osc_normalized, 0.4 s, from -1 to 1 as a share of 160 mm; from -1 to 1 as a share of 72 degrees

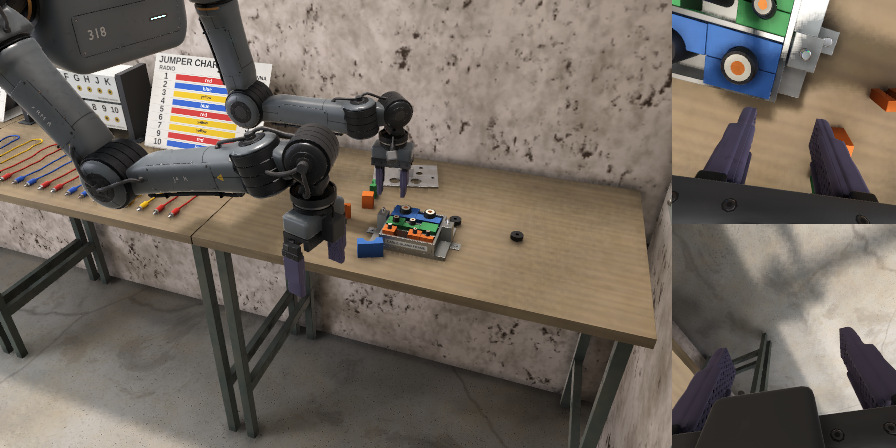R 565 -81 219, 0 0 -100, 0 -100 0, 94. L 409 416 85, 0 0 -100, -95 -32 0, 48. Base. Camera 1020 -637 775, -50 67 -55, 81 59 -3

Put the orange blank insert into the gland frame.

[0.000, 0.000, 0.000, 0.000, 0.000, 0.000, -1.00, -0.428, 0.090, 0.005, -0.003, 0.001, 0.080, 0.04, 0.000, 0.000, 0.000]
